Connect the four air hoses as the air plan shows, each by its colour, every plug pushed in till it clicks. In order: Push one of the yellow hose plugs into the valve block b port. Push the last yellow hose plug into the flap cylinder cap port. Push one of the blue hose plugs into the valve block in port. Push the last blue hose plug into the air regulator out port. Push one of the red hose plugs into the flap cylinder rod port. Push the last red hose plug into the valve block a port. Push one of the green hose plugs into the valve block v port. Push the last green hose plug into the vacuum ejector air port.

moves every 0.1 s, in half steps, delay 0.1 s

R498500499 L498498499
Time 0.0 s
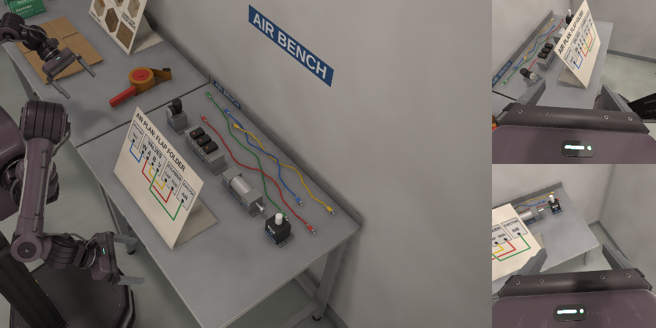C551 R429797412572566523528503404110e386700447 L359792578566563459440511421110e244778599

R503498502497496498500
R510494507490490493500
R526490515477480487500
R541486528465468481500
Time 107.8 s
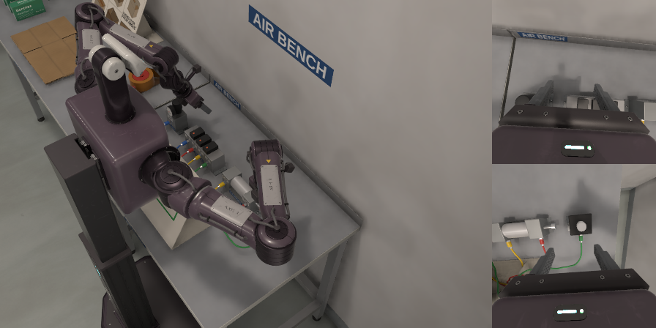C551 R518829477507600506559500420078e517751400 L462828594543585531559500420079e371744606

R499490507 L496492523505500494500
L501492508
hold
hold
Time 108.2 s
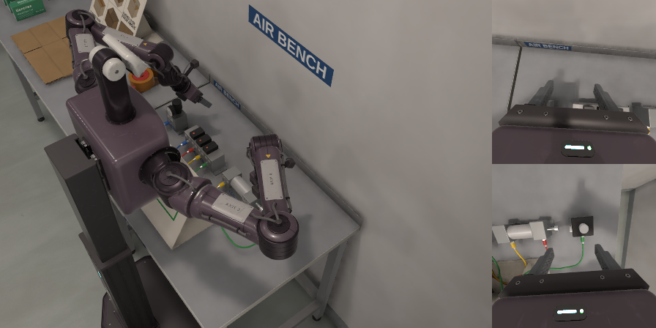C551 R518827479507600506559500420081e518749403 L461827598546582534559500420079e362749604

R500500500
hold
hold
hold
hold
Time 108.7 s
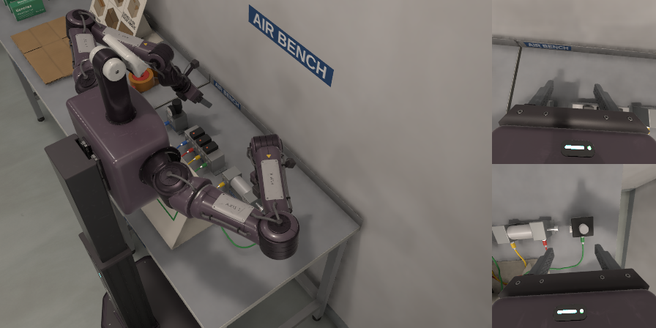C551 R518827479507600506559500420081e518749403 L462827598546582534559500420079e363749604

hold
R498498496 L500498497
hold
hold
R498500499
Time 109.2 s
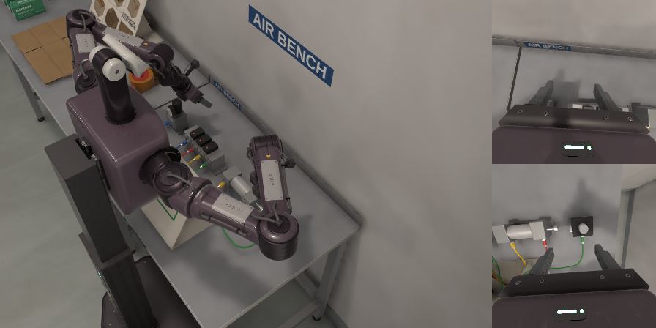C551 R518827479507600506559501420081e518749403 L462827598546582534559500420079e363749604

hold
hold
hold
hold
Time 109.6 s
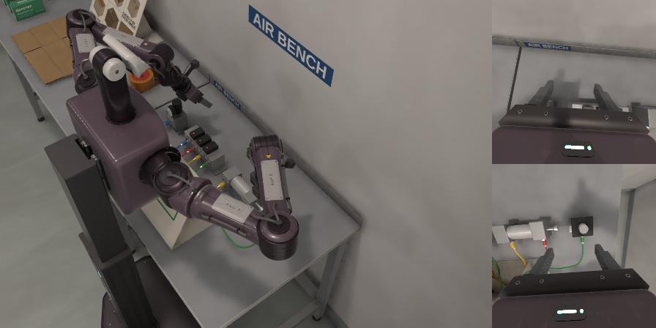C551 R518827479507600506559501420081e518749403 L462827598546582534559500420079e363749604

hold
hold
hold
hold
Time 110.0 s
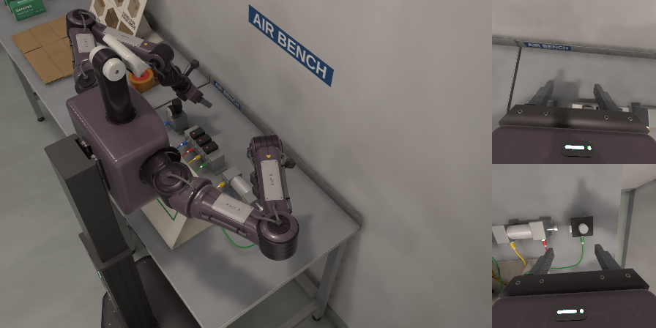C551 R518827479507600506559501420081e518749403 L462827598546582534559500420079e363749604

done
